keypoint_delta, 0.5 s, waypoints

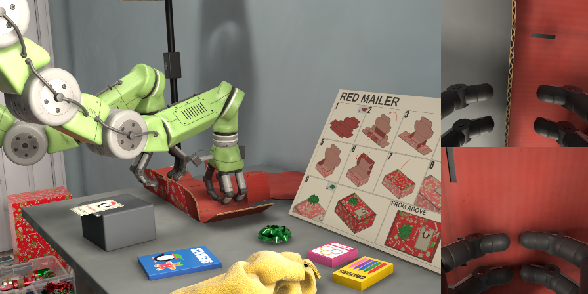R -10 410 1417, -5 99 15, -49 -16 86, 9, tips 18 -11 127, 18 13 130, -18 13 130, -18 -10 128. L -159 365 1453, 10 99 5, 87 -11 48, 39, tips 19 28 130, 18 -27 131, -18 -28 131, -18 28 131. Base. Camera 1169, -1 19 98, 100 5 0

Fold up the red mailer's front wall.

R498513497498501499494498507t500497504i500501501m500499500r500496502 L518496516479505486511498508t500494500i500512500m500507499r500488500 B500500500
